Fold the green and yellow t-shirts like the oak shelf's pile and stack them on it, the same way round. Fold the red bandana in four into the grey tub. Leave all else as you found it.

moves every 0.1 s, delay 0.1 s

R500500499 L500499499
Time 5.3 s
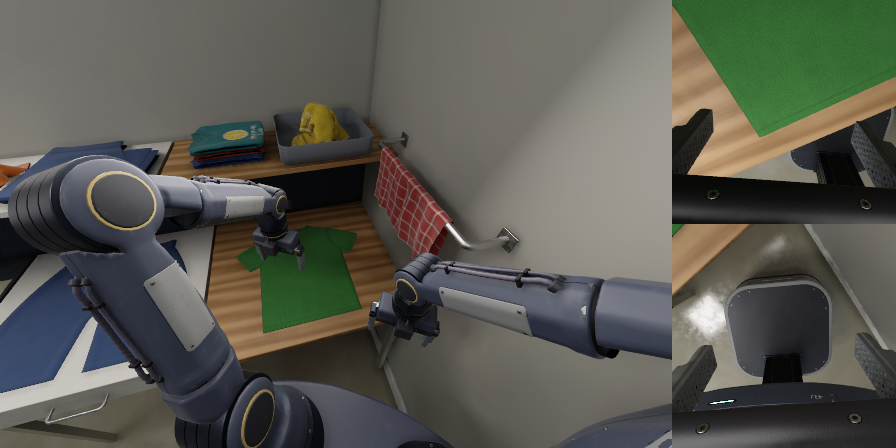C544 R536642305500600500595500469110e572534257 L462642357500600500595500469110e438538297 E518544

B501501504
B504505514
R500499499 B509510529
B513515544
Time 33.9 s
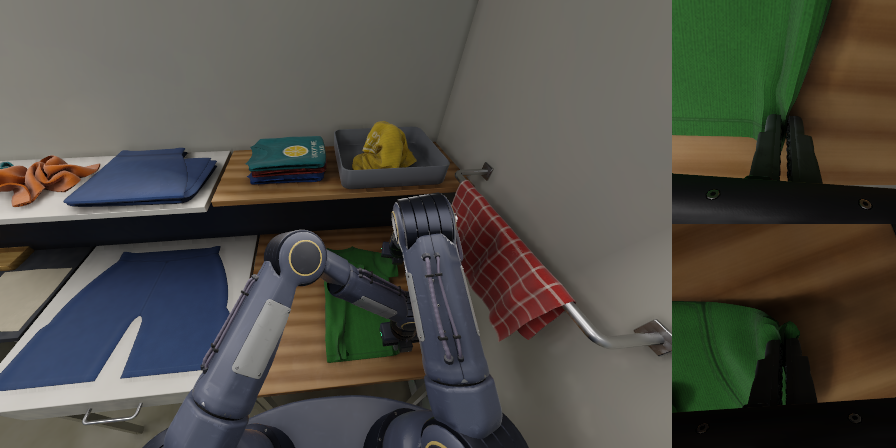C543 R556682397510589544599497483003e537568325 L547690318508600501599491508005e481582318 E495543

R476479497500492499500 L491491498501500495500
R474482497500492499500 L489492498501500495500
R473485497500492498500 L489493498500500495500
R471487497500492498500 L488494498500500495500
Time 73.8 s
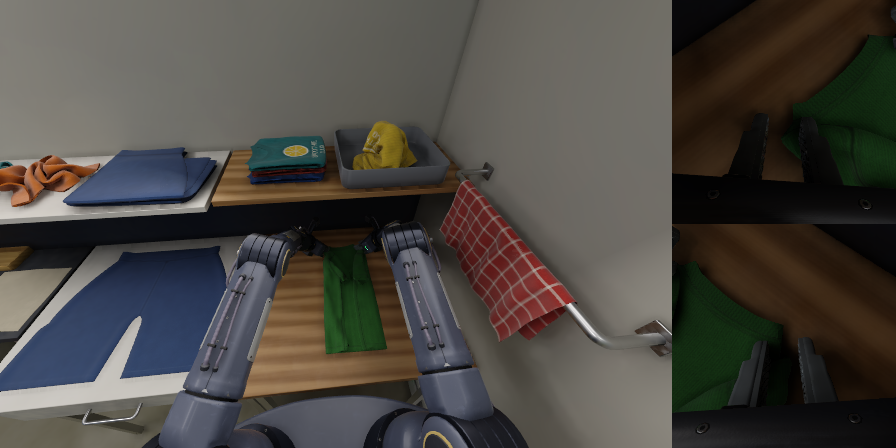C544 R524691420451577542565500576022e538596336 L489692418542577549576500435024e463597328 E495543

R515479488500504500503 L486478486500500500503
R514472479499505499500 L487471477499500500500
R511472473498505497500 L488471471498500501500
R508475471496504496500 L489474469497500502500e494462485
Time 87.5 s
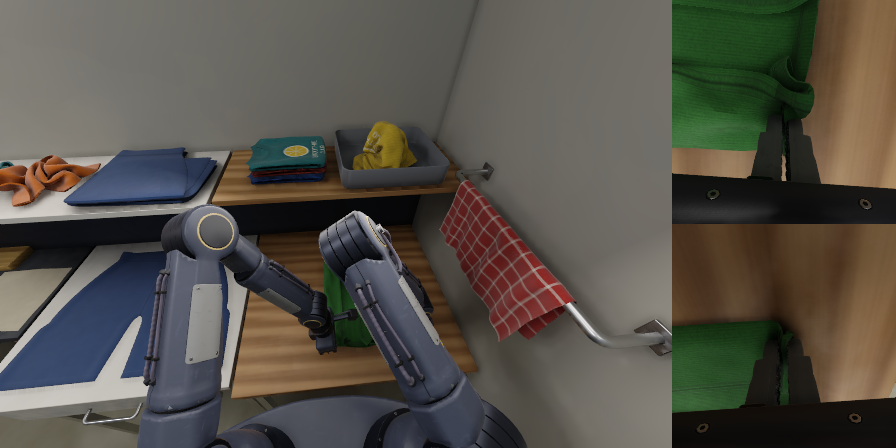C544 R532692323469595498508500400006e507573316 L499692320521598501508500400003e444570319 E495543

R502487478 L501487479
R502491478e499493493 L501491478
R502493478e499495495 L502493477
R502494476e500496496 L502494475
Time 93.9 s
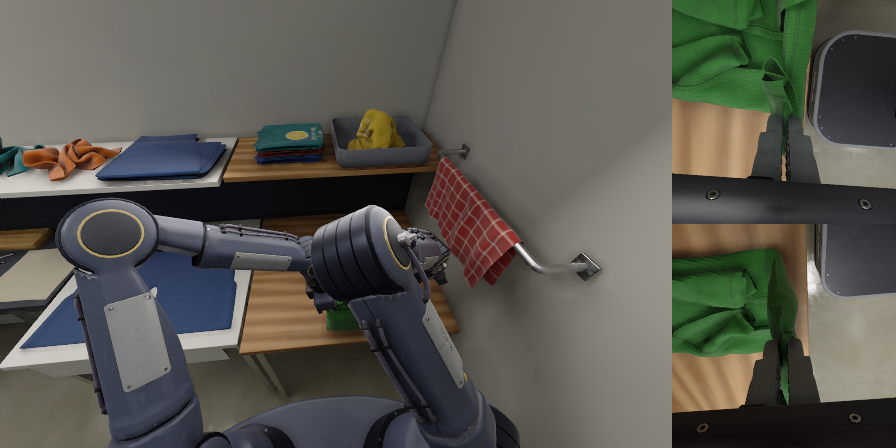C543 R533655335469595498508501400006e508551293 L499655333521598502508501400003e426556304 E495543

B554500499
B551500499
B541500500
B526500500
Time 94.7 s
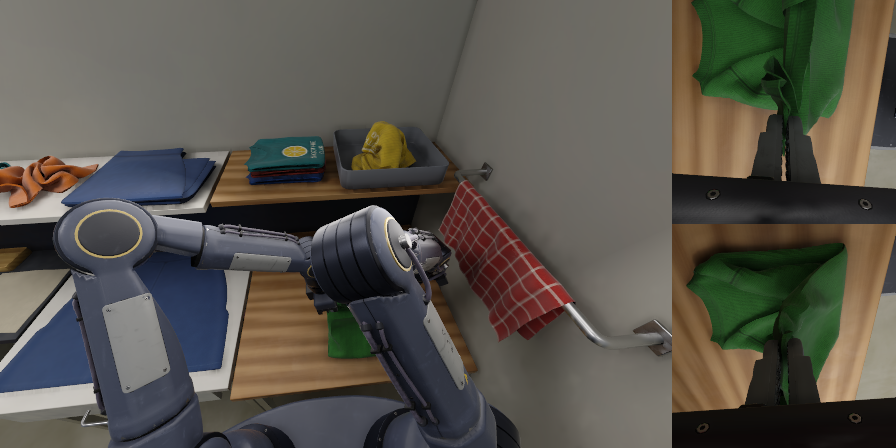C543 R533655334469595498508500400006e508550292 L499655331521598502508500400003e426556304 E495543

hold
hold
hold
hold
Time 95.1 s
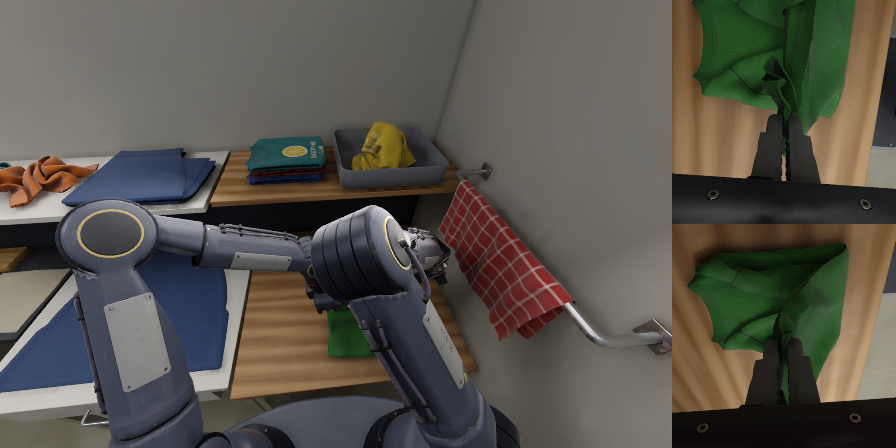C543 R533655335469595498508500400006e508551293 L499655332521598502508500400003e426556304 E495543

R500505508497500500500 L500505508497500500500
R500511517493500499500 L500511516493500499500
R500515522491500499500 L500515521491500499500
R500515520492500499500 L500515520491500499500
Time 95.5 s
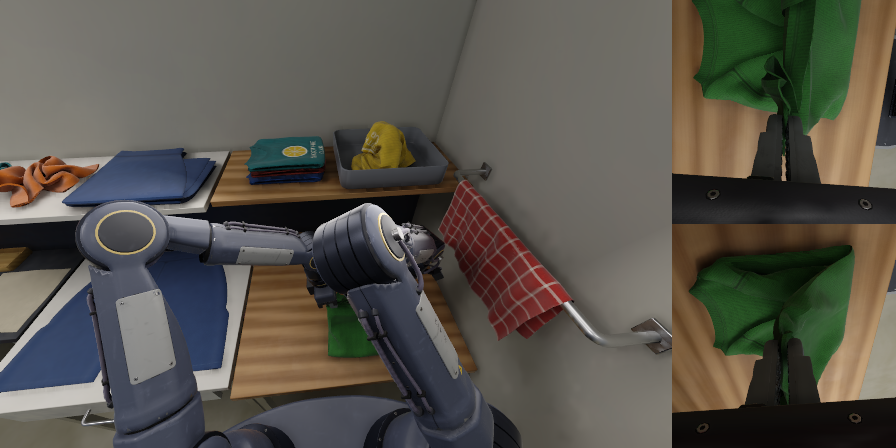C543 R533657338470595493508496400006e507554298 L499658335521598497508496400003e426560308 E495543

R500514518492500500500 L500514518492500500500
R500515518492500500500 L500515518492500500500
R500516517492500499500e502527526 L500516517492499500500
R500517517491500499500e502529525 L500517517492499499500
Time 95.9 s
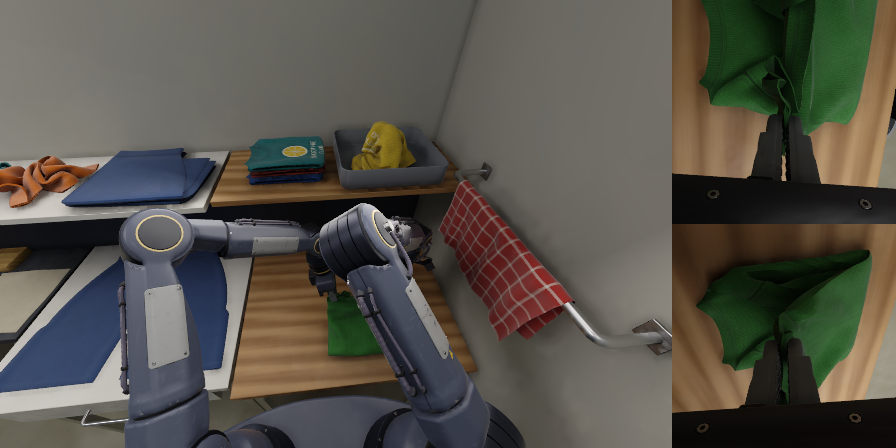C543 R533665347470593480508482402006e509563309 L499665344522596484508482402003e427571316 E495543

R500517516491500499500e505530525 L500517516491500499500
R500517516491500500500e508530524 L501517516490500499500
R500518515490500500500 L501518515490500499500
R500519514490500499500 L500519515490500499500
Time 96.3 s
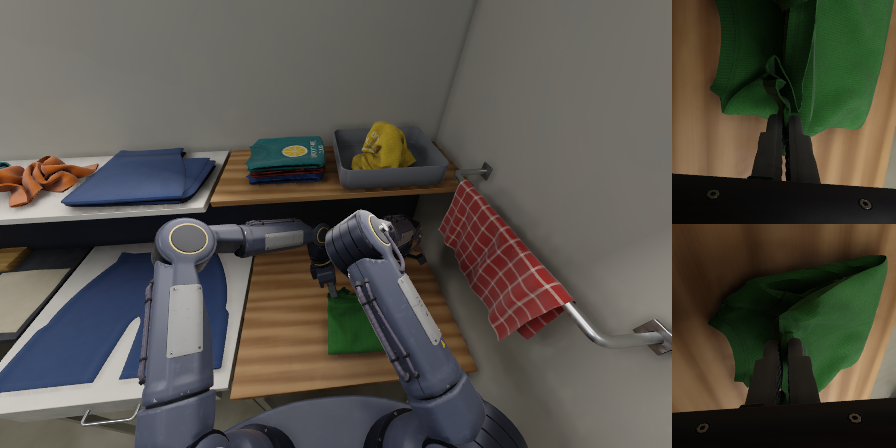C543 R533672354471590467508468405005e510575319 L499672351523593471508468406003e430583323 E495543

R500519512491500499500 L500519513491500499500
R500520511491500499500 L500520511491500500500
R501521509492500499500 L501521509492500500500
R501521508493500500500 L501521507492500499500
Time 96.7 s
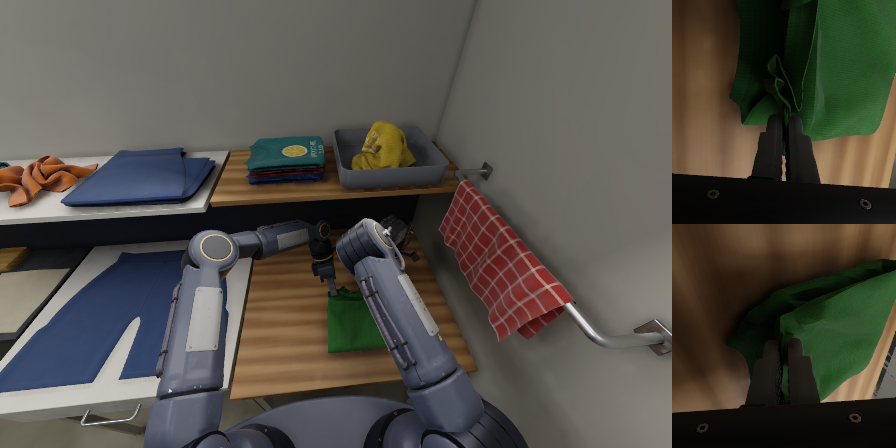C544 R533680359473585455507455411005e515587327 L499680357524588458507455411003e435596328 E495543

R500514504495500500500 L500514503
R500505501 L499505500
L499499499
hold
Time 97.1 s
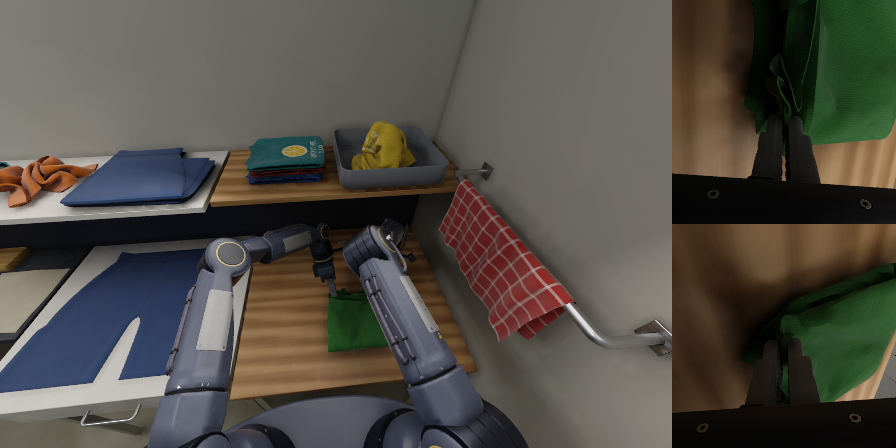C544 R533685361473582450507450414005e518596331 L499685358525585453507450413003e439604330 E495543

hold
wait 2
R500498499
L500499499499500500500
hold
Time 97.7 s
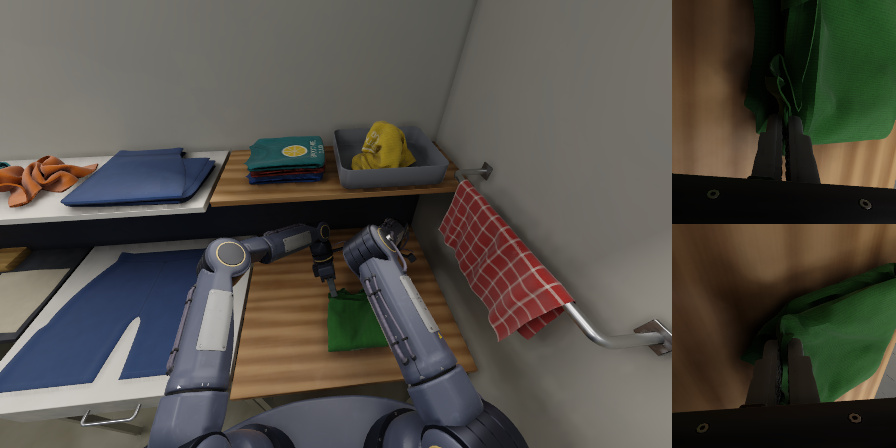C544 R533685361473582450507450414005e518595331 L499685358525585453507450413003e439604330 E495543

hold
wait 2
R500502504 L499502503
R500504508500500500505 L499504507500500500510
R499504508 L499504507500500500505
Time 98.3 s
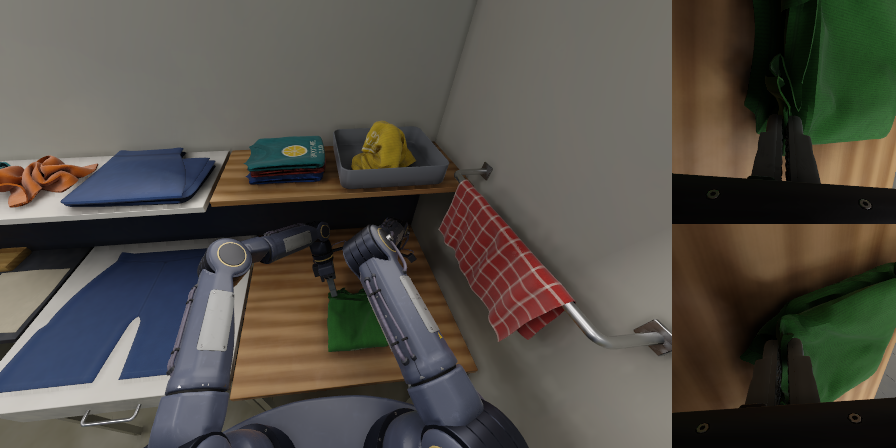C543 R533685362473582450507450414005e519596331 L499686359525585453507450414003e440605330 E495543

R499500505500500500507 L500500505500500500509
R500498503 L500498503
R500498502501500500513 L500498502501500500509
R500499502 L499499502
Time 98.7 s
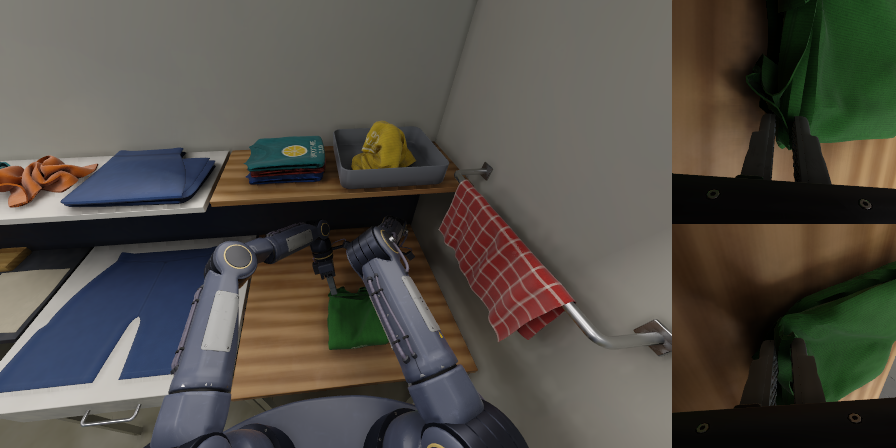C544 R533686364473582450507450414010e521598332 L499687362525585453507450414013e442607330 E495543

R499498503501500500503 L499499503501500500516
R499498506503500500500 L499499506502500501500
R499499510505500501500 L499498509505500501500
R499499513507500501500e499500499 L499498513508500501500
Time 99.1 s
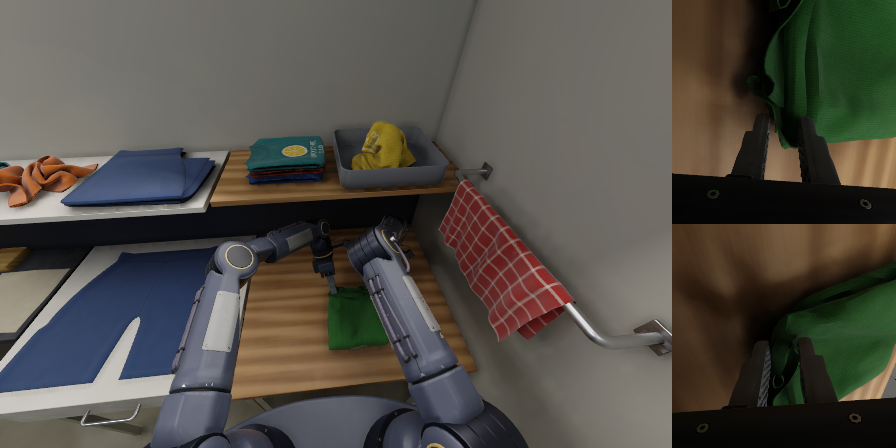C544 R533686366473583451507451413021e521598333 L499686363525585454507451413022e443607330 E495543

R499498514509501501507 L498498514510500501507
R499495509511501500500 L497496509511500501500
R500491502512500501508 L494491501512500501508
R500484495514500501500 L487483494513500501500
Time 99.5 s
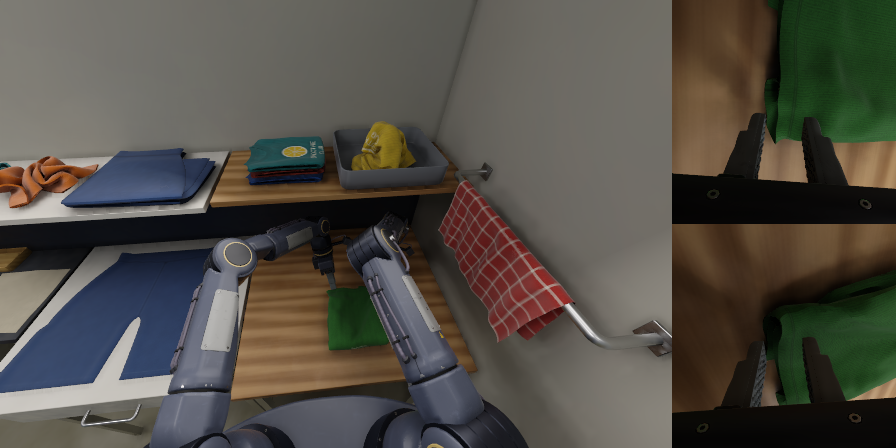C544 R532686372472588462507462408028e520596331 L498686369523591465508463408029e441603330 E495543

R500479490514500501506 L481478489514500501506e466463486
R500478487513498501500 L478478485513501504500
R500483485512495501504 L478482483511501506504
R500487482510493501500 L478486482509501509500
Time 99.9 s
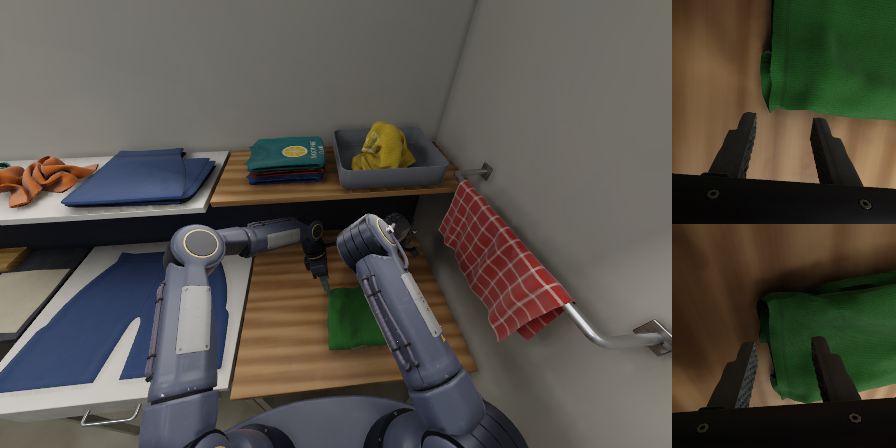C543 R533678369471593479509481402042e515581325 L491678365520597484508482402043e430588325 E495543

R500488477509491502503e491477482 L475488480509501511503
R499490474509491502500 L474490478508501512500
R498493474508491501500 L474493477507501511500
R498496482505494500500 L482496484505501507500
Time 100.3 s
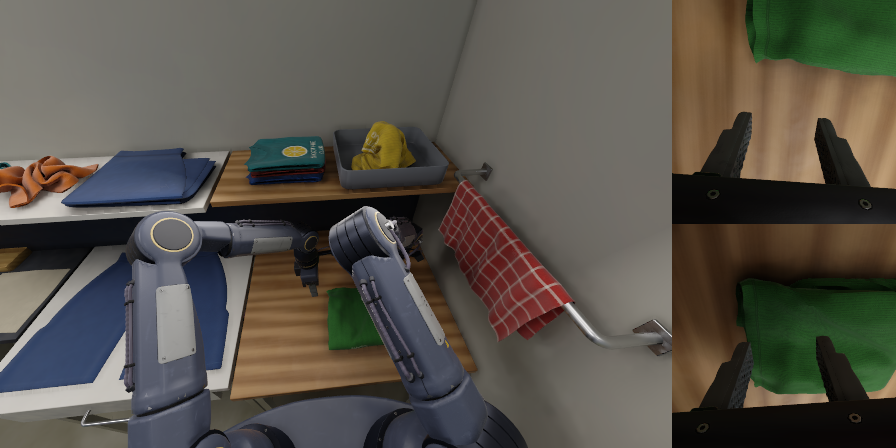C543 R532674361470595490520496402049e511571317 L481674358506600496508496400050e427573317 E495543

R499498493502498500500 L493498494502500503500
hold
hold
hold
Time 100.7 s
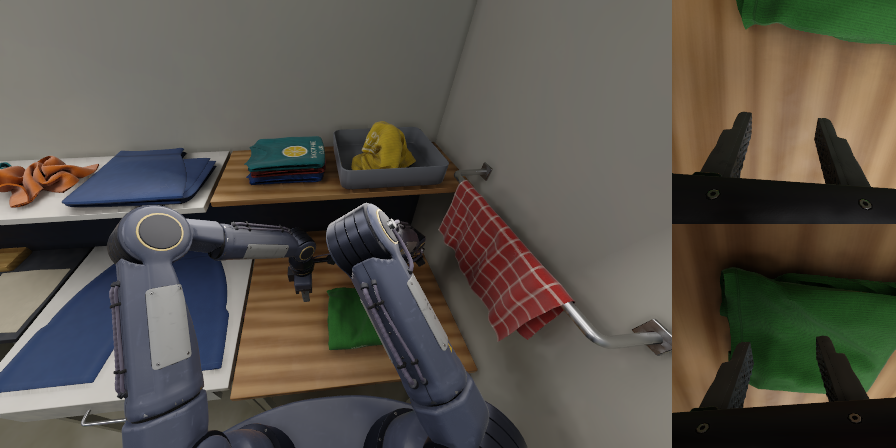C543 R532673356470595493525500403049e511567314 L477673354500600501508501400050e427568314 E495543

R501500498500499500500
R500501499501497501500
R500501499501494501500
R500502499502490501500
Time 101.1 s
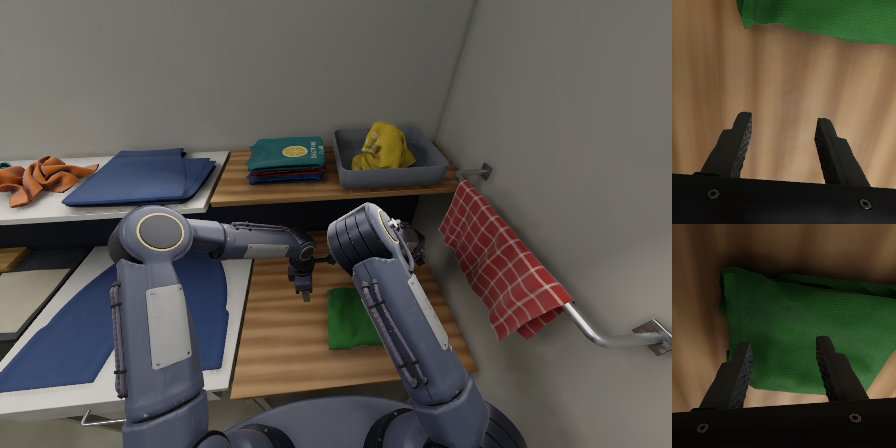C543 R532673356470595492528501404049e511567314 L477673354500600500508501400050e427568314 E495543

R500503498503486502500
R499503498504483503500
R499503498505480503500
R498504498506477504500
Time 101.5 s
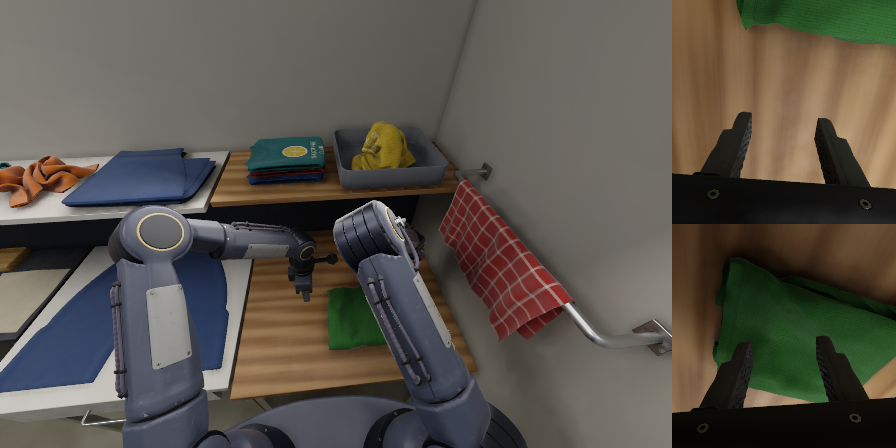C543 R532675356469595490547506412049e514567315 L477673354500600500508500400050e427568314 E495543

R498505498507474505500e508502506
R498506498508471505500
R498506499509469506500
R498505499510467507500
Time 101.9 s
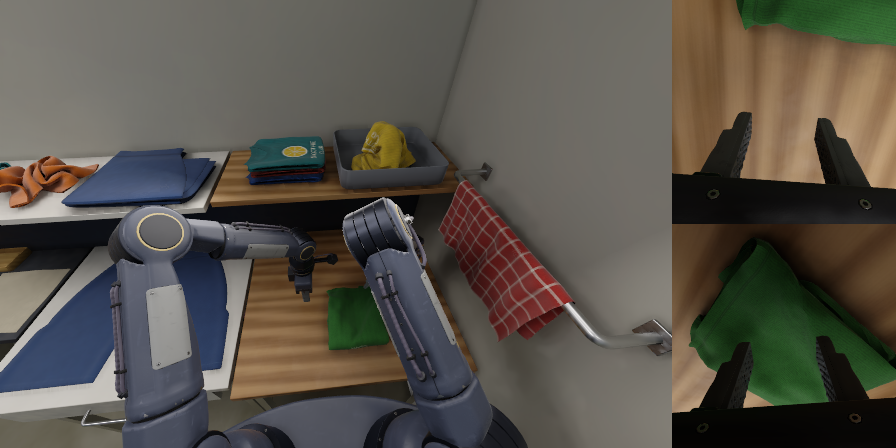C543 R531677355467594487576518438049e517567317 L477673354500600500508500400050e427568314 E495543

R498504499511466507500e514500506
R497504500512465507500e512501505
R496504501513464508500e514501506
R496503501514463509500e515501506
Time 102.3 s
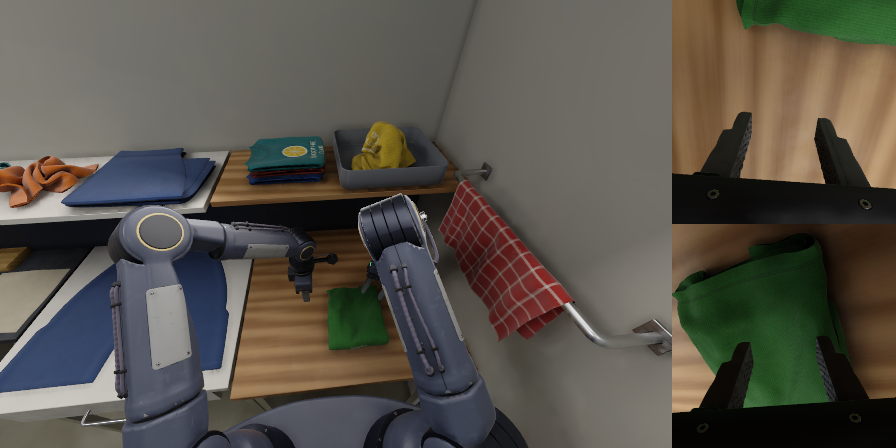C543 R529679356464592485593534485049e523566319 L477673354500600500508500400050e427568314 E495543

R497502502514464509500e515501506
R497502502515464509500
R496502503515464509500
R496501503516465508500e514501504
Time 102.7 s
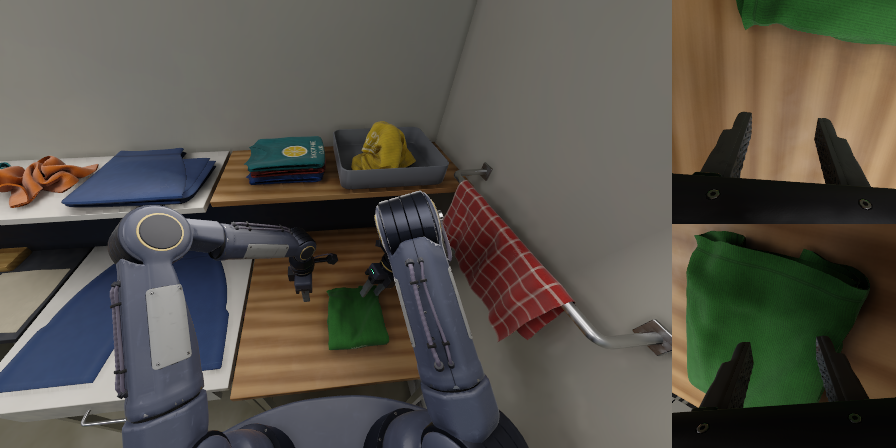C543 R528681357460590484581543540049e530566322 L477673354500600500508500400050e427568314 E495543

R497500504516467508500e512501503
R497500503516468508500e512501503
R497499504515469507500
R497499504514472507500
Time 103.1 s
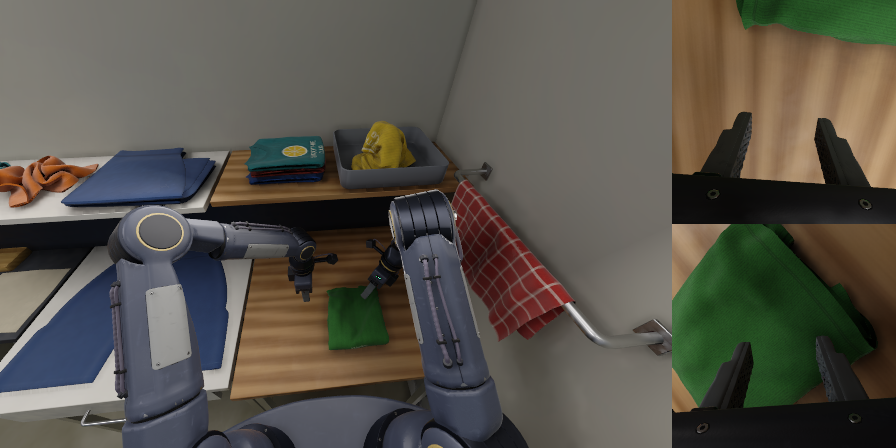C543 R527681358457589485547536580049e536566323 L477673354500600500508500400050e427568314 E495543

R498498505514475506500
R498498504513478505500e509501502
R498498503511480505500e506501502
R498499502509483504500
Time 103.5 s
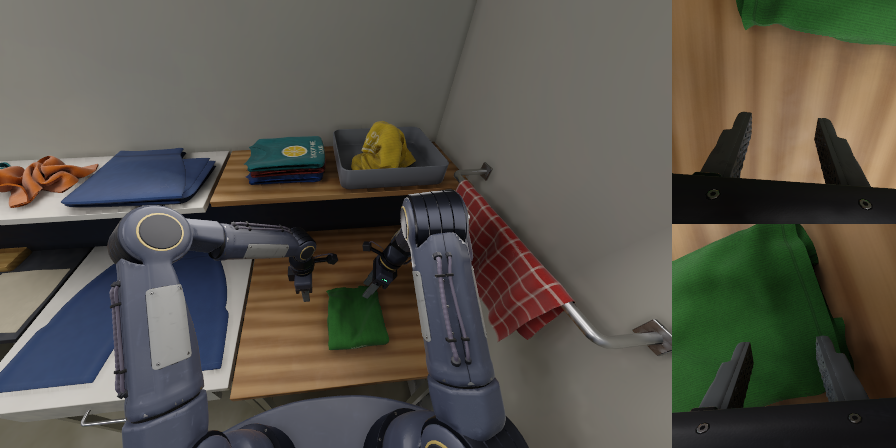C543 R525680361455588486513522597049e541565323 L477673354500600500508500400050e427568314 E495543

R499499502508487503500
R499498502506490502500
R500498501504493501500
R500499500502496501500
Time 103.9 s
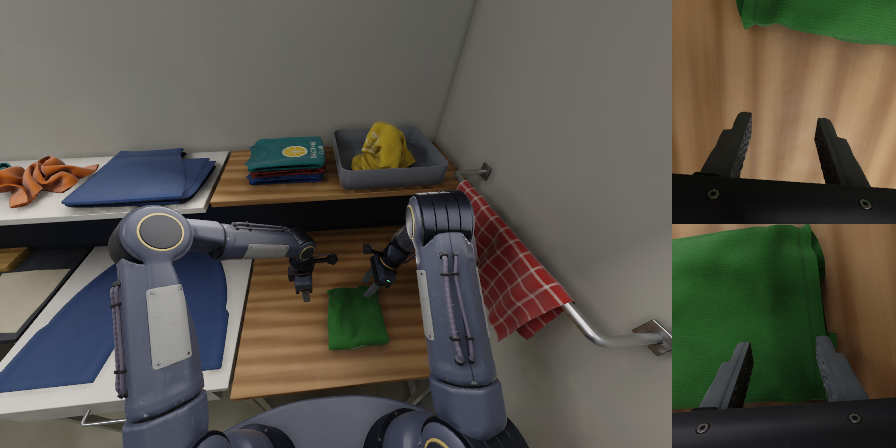C543 R525680362454588487494512599049e543565324 L477673354500600500508500400050e427568314 E495543

R500499500
hold
hold
R500500500501500500504 L510501503499500501503
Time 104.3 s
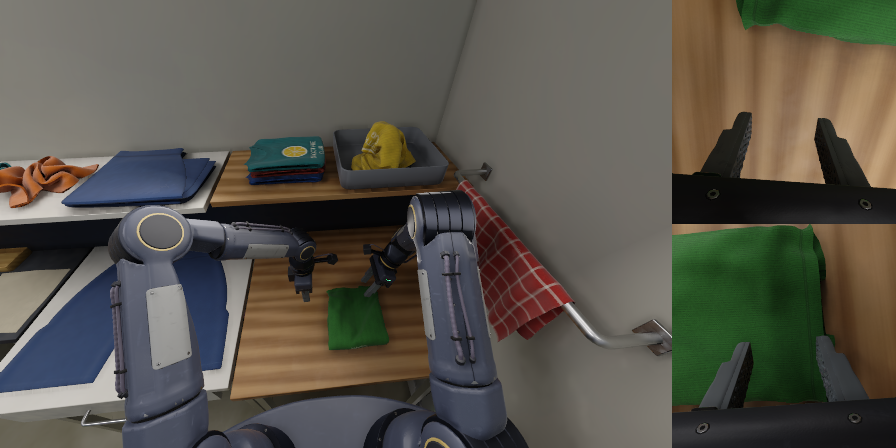C543 R525680362454588487492511599049e544566324 L477673354500600500508500400050e427568314 E495543

R501500500501500500507 L520503507498500502507
R503501501 L525505509497500503500
R503502501500500500510 L522506508497500503505
R502503501 L521508507497500503500
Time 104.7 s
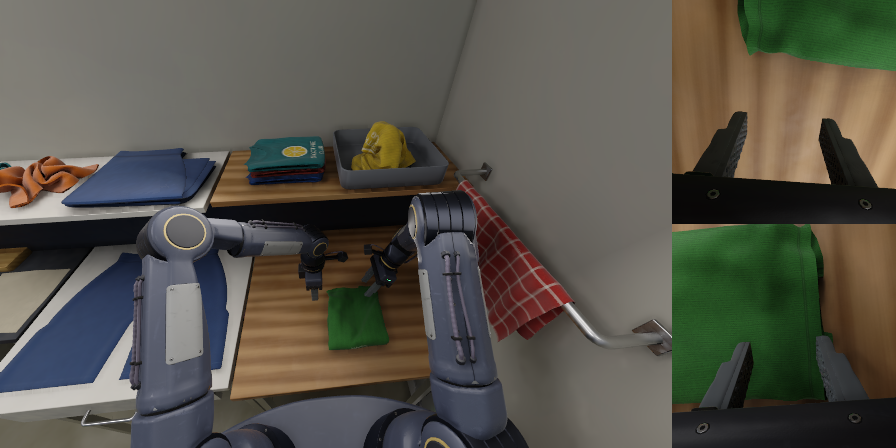C543 R526681362454588487492510599049e544566324 L483674357497600498508498400057e433571318 E495543

R502503501 L520509506497500503500
R503503502 L519509506497500503500
R503504502 L519510506498501503500
R503506501 L518512505498501503500
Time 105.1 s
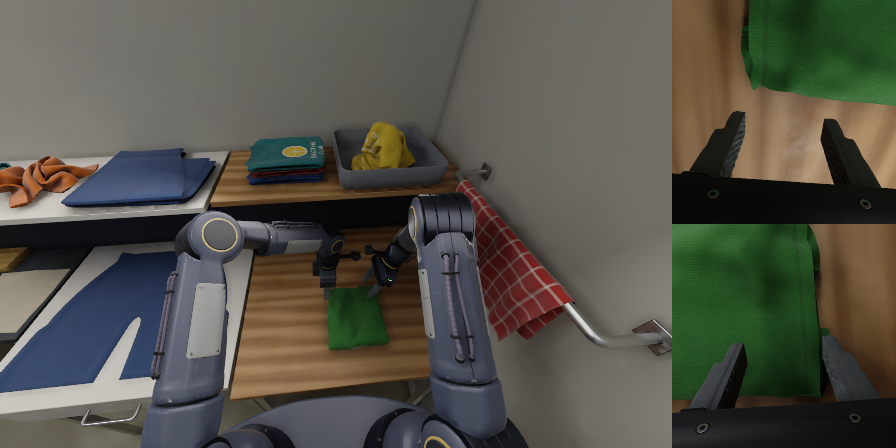C544 R527682364454588487492510599059e545567325 L492678360492599492508493401060e443578323 E495543

R503507501500501500503 L517515504498500503503
R504507502 L515517504498500503500
R504507502 L513518503498500502500
R503505500 L509512501
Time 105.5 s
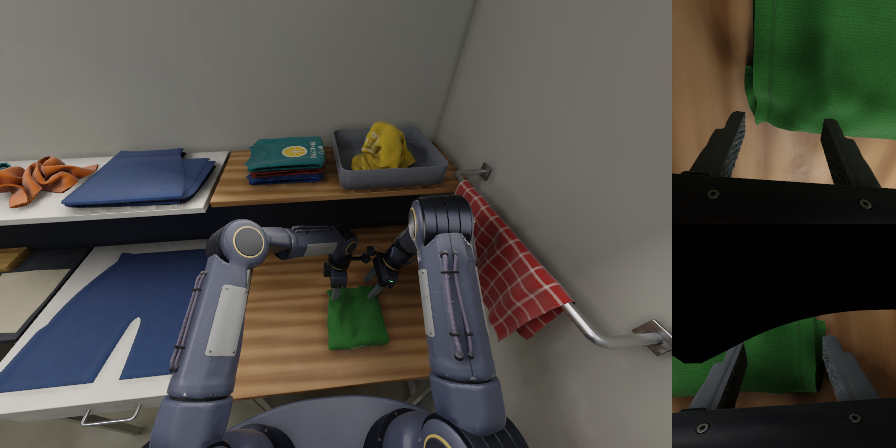C544 R528685365454588487493510599059e546570327 L499685362488599489508490401060e453586326 E495543

L503504500500500501500
R499499499
hold
hold
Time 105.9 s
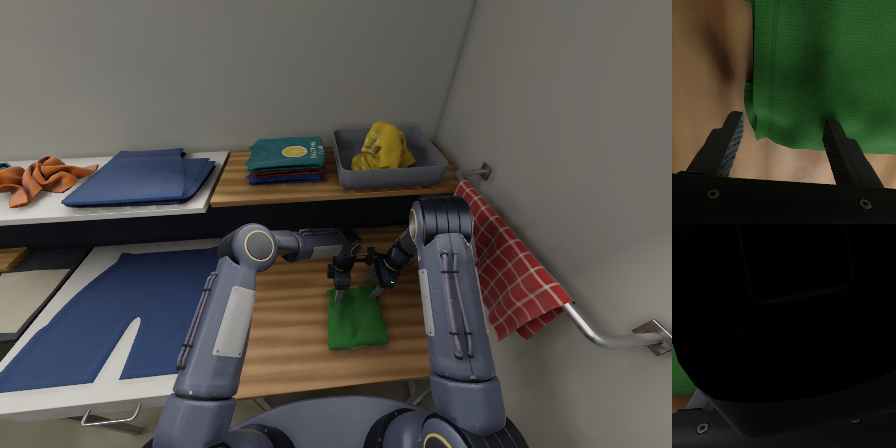C544 R529687365454588487493510599062e546571327 L501687363486598488508489401063e456589327 E495543

hold
hold
hold
L499498499
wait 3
R499503500500499500503e496506503 L500504500500500499503
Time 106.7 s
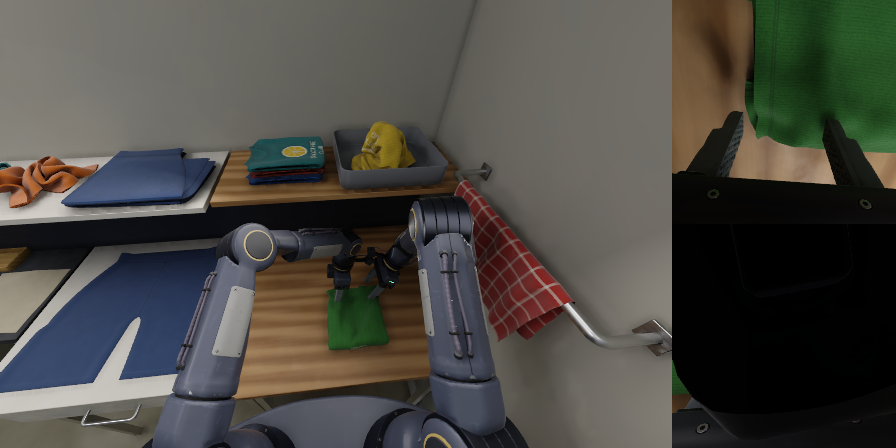C544 R529687365454588487493510599062e546571327 L501687363487598489508490401063e456589327 E495543

R499508501500499500505 L500508501500500499505
R499510501 L500511501
R499509501 L500510501
R499505500 L500507500
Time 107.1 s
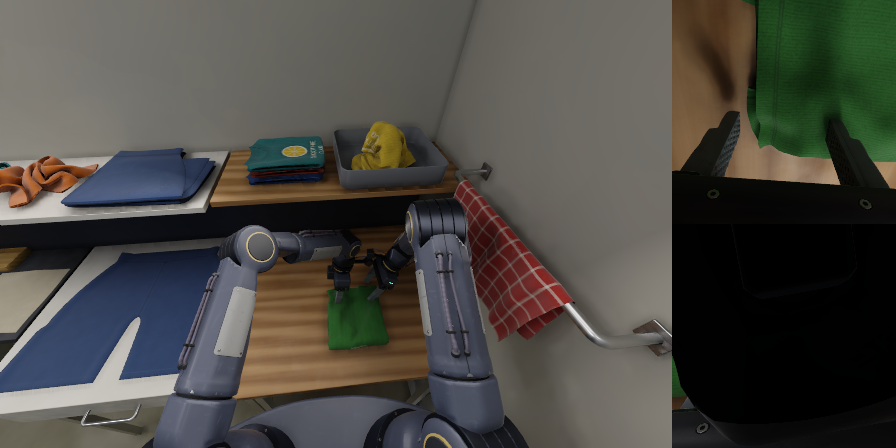C544 R529690365454588487492511599067e545574329 L501690363487599488508489401068e457591327 E495543

hold
hold
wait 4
R499501499 L499500499
R498502499 L499502498
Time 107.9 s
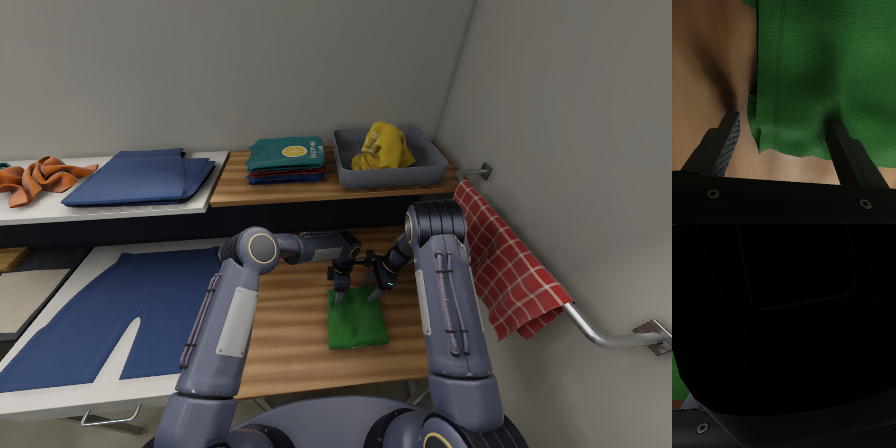C544 R529691366454588487492510599067e546575329 L501692363487599488508489401068e457592328 E495543

R498503499 L499503498
R498502499 L499503499
R498502498 L499503499
R498502498 L499503499
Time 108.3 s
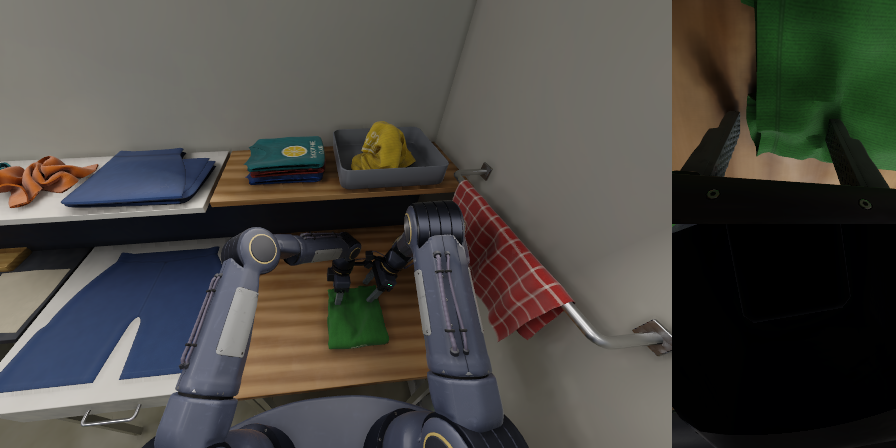C544 R528692366454588487492511599067e545576330 L501693363487599488508489401068e457593328 E495543

R498503499 L499503498
R498503499
R498502499 L499502499
R498502498
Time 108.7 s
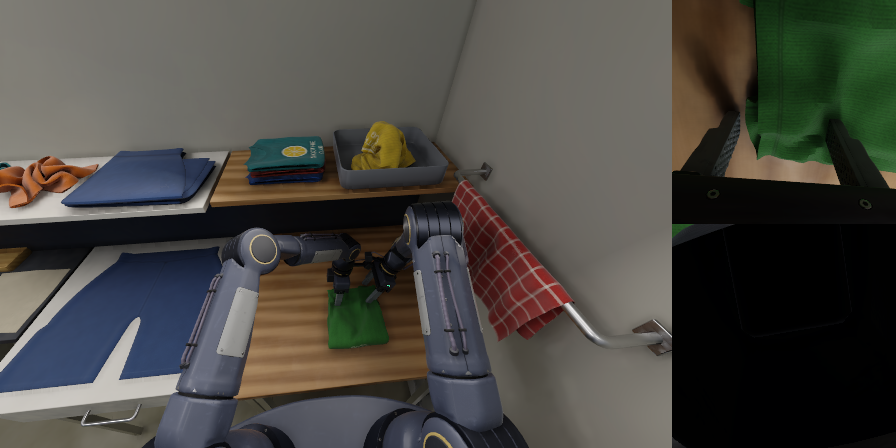C543 R527693366454588487492510599067e545576330 L501694363487599488508489401068e457593328 E495543

hold
L499502499
hold
R498502498500500500495 L499502498500500500495
R498502497
R498502496499499500489 L499502497500500500489
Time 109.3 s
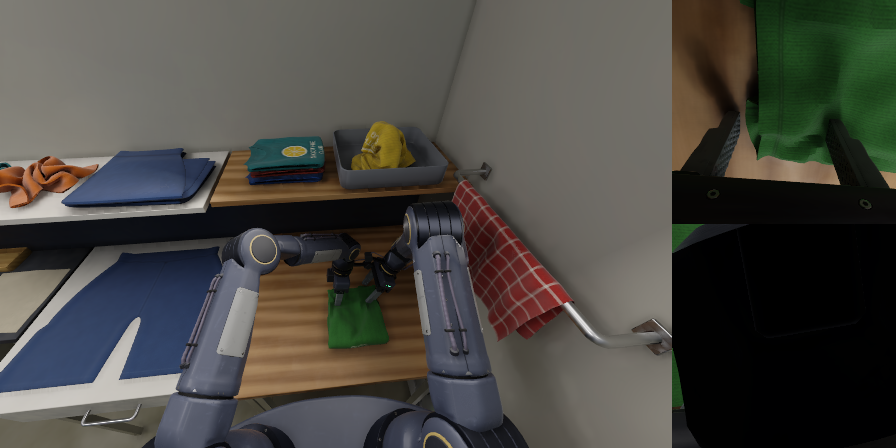C543 R527693366454588488492510599067e545576330 L501694363488599488508489401068e457594328 E495543

R499502495499499500500 L500502495
R499502494499500500483 L500502496501500500494
R499501495 L500502496
R499501497500500500494 L499502497501500500494
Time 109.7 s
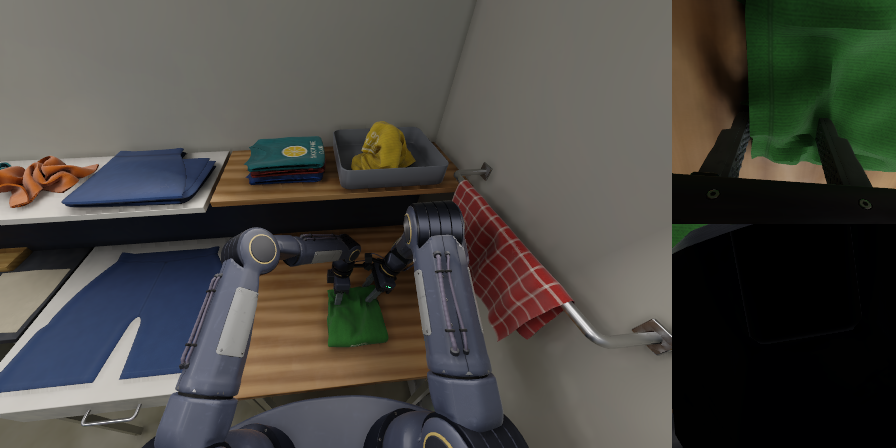C543 R527693365454588487492510599051e545576330 L501694362488599488508489401051e457593328 E495543

R499502496 L499502496
R499502496501500500494 L499502497500500501494
R500502495 L499502496500500501500
R500502496500500499494 L499502497501500500494
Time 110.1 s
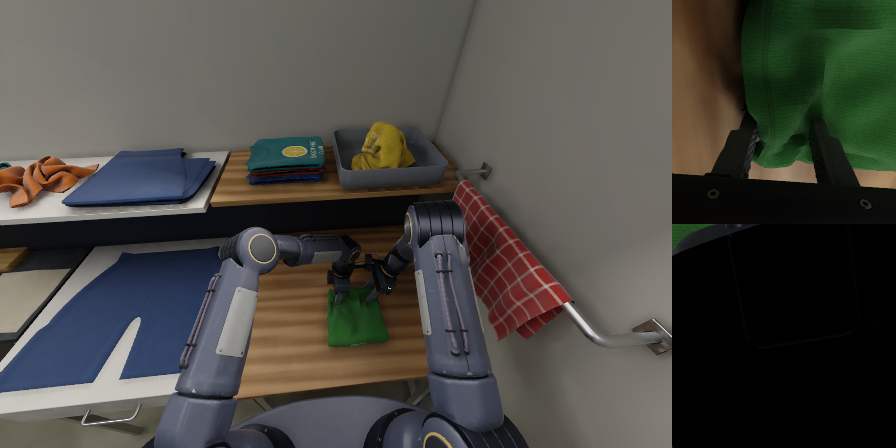C543 R527693364454588487492510599039e546575330 L501694361487598488508488401040e457593328 E495543

R500503496 L499502496
R499503497501500500494 L499502497501500500494
R500502496501500500500 L500502497
R500503496501500500494 L500502497501500501494
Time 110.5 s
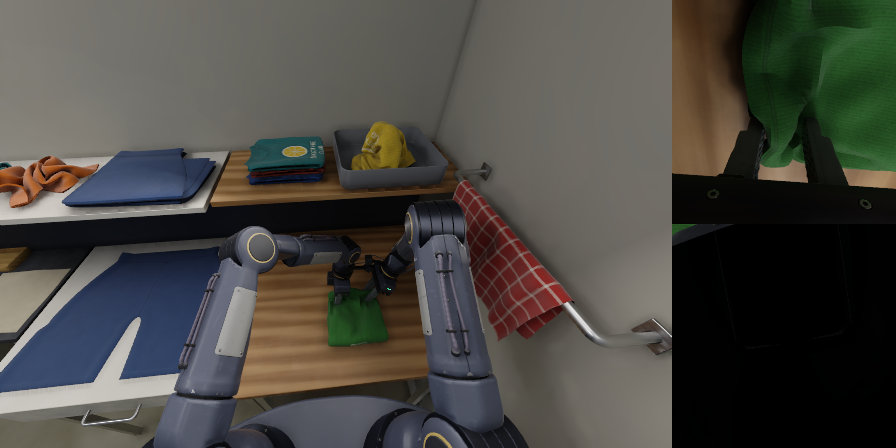C543 R527693363454588487492511599028e546575330 L501693360488599488508489401029e456592328 E495543

R500503496
R500503497500500499494 L499502497500500500493
R500502496500500499500 L499502496
R501503496501500500493 L499502496501500500493
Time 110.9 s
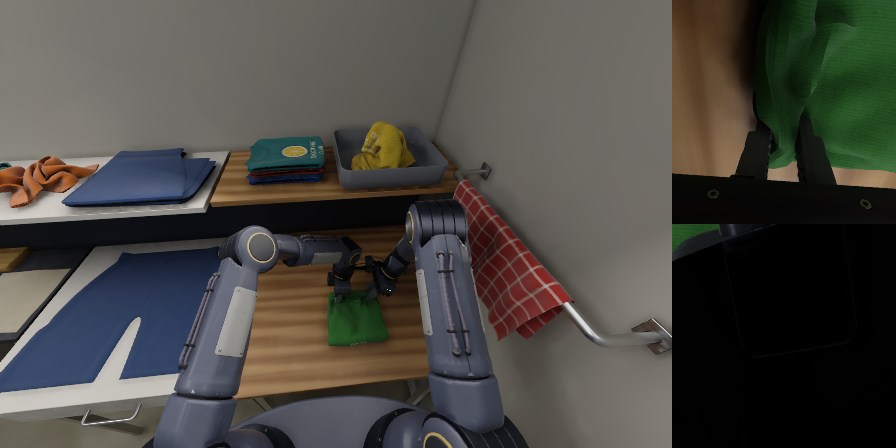C543 R527693362454588487492511599018e546574330 L501693359488598488508489401018e457591328 E495543

R501502496501500500500 L500502496
R501503496501500499495 L500502496500500500495
R501503496500500499500 L500502495
R501503496
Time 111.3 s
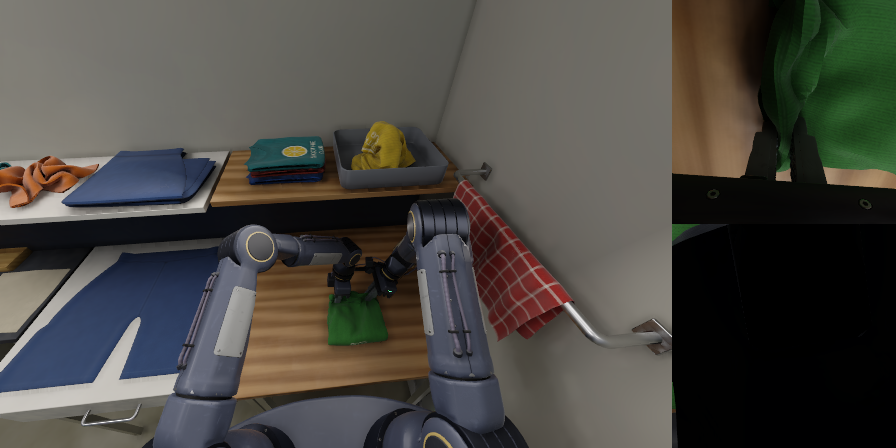C543 R528693360454588487492510599008e547574329 L501693358488599488508489401009e456590328 E495543

R501503495 L499502495500500501500
L499502495
hold
R500502497 L500502497
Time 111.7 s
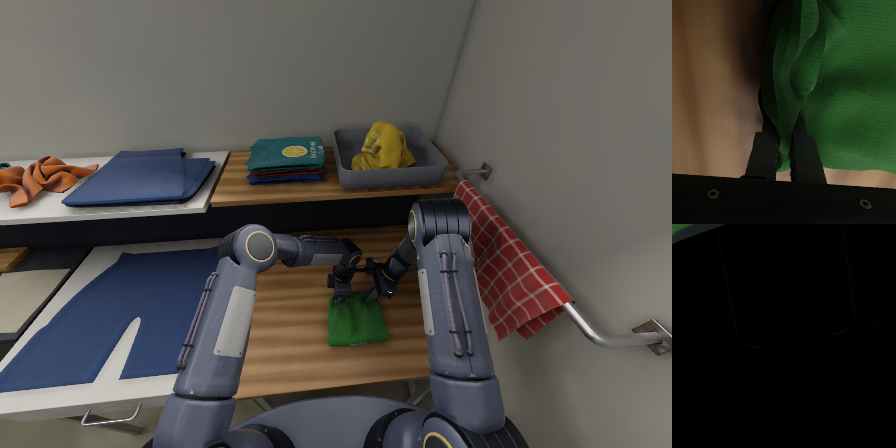C543 R528693360454588487492510599008e547573329 L501693357487599489508489401009e456590327 E495543

hold
R500503497
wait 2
R497493495505500500500 L496492496505500501500
R494483492511500501500 L493481493511500501500
R492476489512500501500 L491475491512500501500
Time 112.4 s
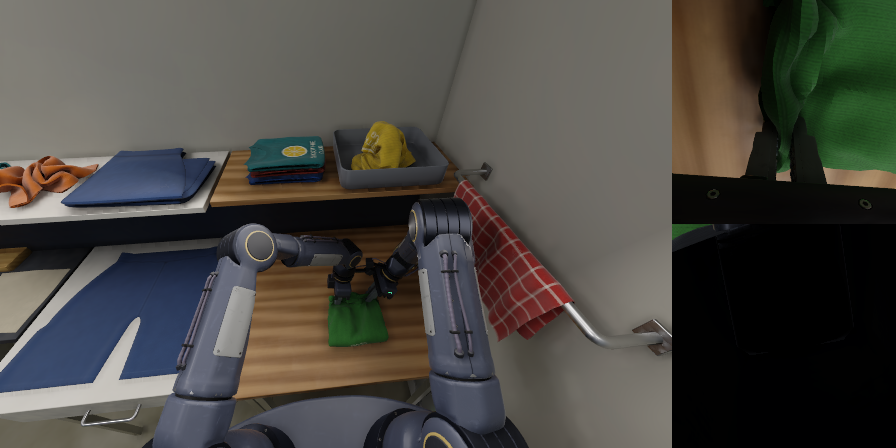C544 R527692359454588489492508599008e547571327 L501692357487599491508492401008e456588326 E495543

R491474489510500501500 L490474490510499501500
R490475489 L490475489505500501500
R490475488500499500500 L490475488500500501500
R490476486498499501500e491482484 L490476486498500501500
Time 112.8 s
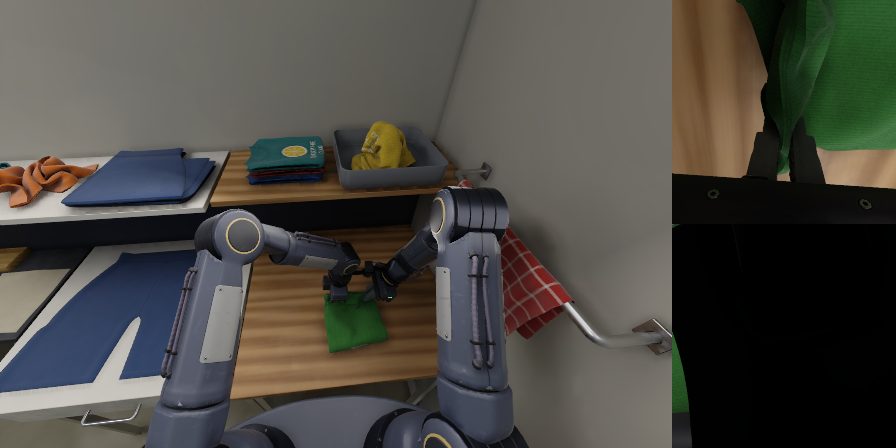C543 R524682355453588501492494600008e552560320 L497682353486599504508506400008e454573321 E495543

R491478485498500501500 L491478485498500501500
R494485489 L494485488
hold
hold
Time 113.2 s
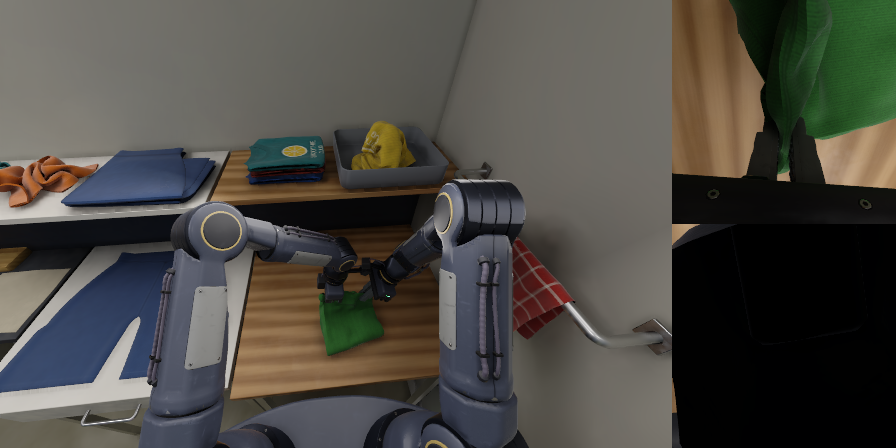C543 R521673350452588499492496600008e549553313 L494673348484599502508504400008e450566317 E495543

hold
hold
hold
hold
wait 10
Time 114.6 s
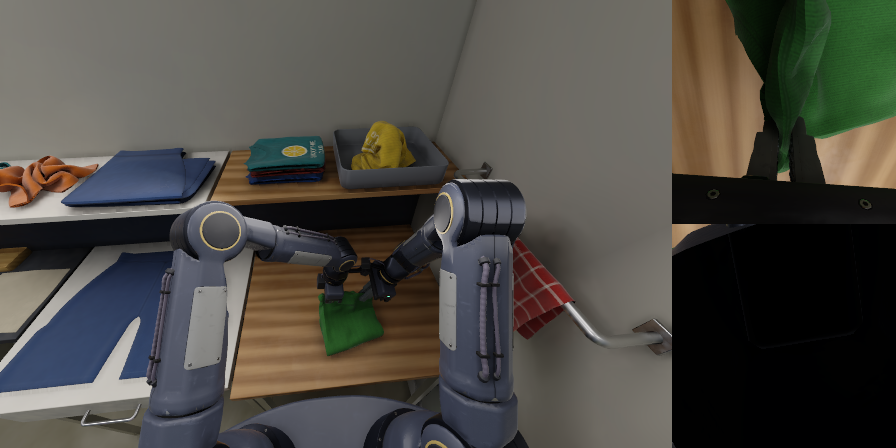C543 R521673350452588499492497600008e549553313 L494673348484599502508503400008e450566317 E495543

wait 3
R502504503499500500500 L502505505500500497500
R505509507 L504511511499500494500
R506513509498500499500 L504515514499500492500
R506513507 L504515513499500492500
R506513505498500499500 L504515511500500492500
